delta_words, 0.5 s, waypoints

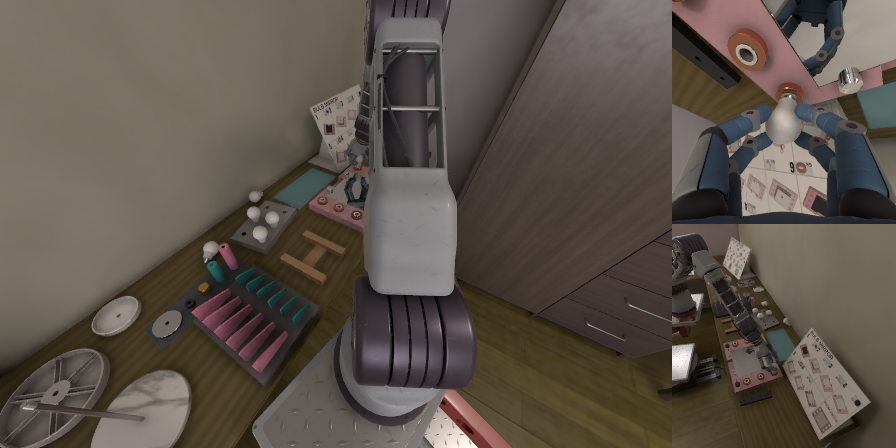R 96 484 865, -4 82 58, -92 20 -34, 24, tips 19 -20 146, 18 20 146, -18 19 146, -18 -21 146. Base. Camera 571, 0 72 70, 100 0 0

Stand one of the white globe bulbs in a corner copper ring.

R down 1 tipaway 0 open 10t500495500i500506500m500506500r500495500
